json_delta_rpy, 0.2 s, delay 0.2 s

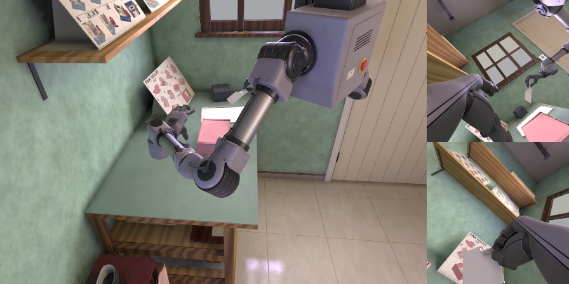R 487 -232 1021, 78 42 -47, 42 22 88, 0, tips 15 44 123, 21 53 125, 5 52 124, -11 50 121, -29 51 110. L 419 244 1057, 33 -71 -61, -26 56 -79, 96, tips 15 12 123, 26 -105 124, 5 -106 126, -16 -107 122, -40 -102 103. Base. Camera -330 872 1653, 57 -58 -58, -73 -68 -4

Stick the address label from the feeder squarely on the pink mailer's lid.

{"base": {"forward": -28.9, "left": 56.1, "turn_left": -0.6}}
